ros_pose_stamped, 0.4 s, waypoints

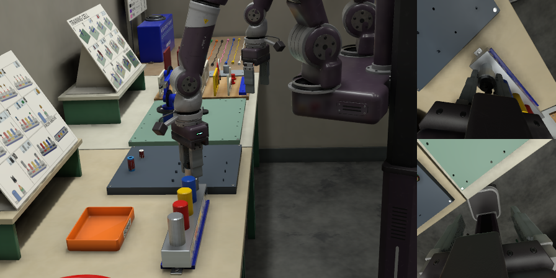R 352 -80 155, 0 0 -100, 0 -100 0, 94. L 285 429 81, 0 0 -100, -89 46 0, 34. Base. Camera -443 1526 648, 49 -80 -35, -86 -50 -6
right_pose: {position: {x: 0.3517, y: -0.0802, z: 0.1551}, orientation: {x: 1.000, y: 0.000, z: -0.001, w: 0.001}}
right_gripper: {position: 0.0940}
left_pose: {position: {x: 0.2847, y: 0.4288, z: 0.0810}, orientation: {x: -0.522, y: 0.853, z: -0.001, w: 0.002}}
left_gripper: {position: 0.0343}
base: {forward: 0.0000, left: 0.0000, turn_left: 0.000}

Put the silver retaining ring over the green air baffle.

left_pose: {position: {x: 0.2846, y: 0.4290, z: 0.0809}, orientation: {x: -0.522, y: 0.853, z: -0.001, w: 0.001}}
left_gripper: {position: 0.0493}
base: {forward: 0.0001, left: 0.0000, turn_left: 0.000}
